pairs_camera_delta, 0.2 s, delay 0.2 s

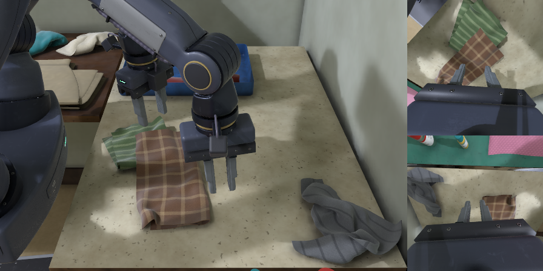R 31 81 708, 10 81 58, -99 15 -4, 22. L -109 -46 891, 7 79 61, 65 -50 57, 46. Base. Camera 611, 0 -81 -59

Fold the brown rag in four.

R: position x=+59 y=-5 z=-11 rotation rx=+0.1 ry=+0.1 rz=-0.1 | L: position x=+17 y=+46 z=-43 rotation rx=+0.2 ry=-13.2 rz=-8.7
